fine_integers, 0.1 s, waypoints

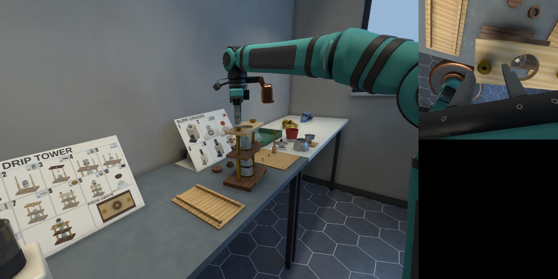R 587 -288 294, 0 0 -100, 34 -94 0, 46. Camera 263 397 443, 54 -79 -29, -83 -55 -6
58707,-28773,29419,-30932,-5472,37,4618

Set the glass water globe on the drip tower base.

60870,-38429,29933,-30901,-5576,53,4618
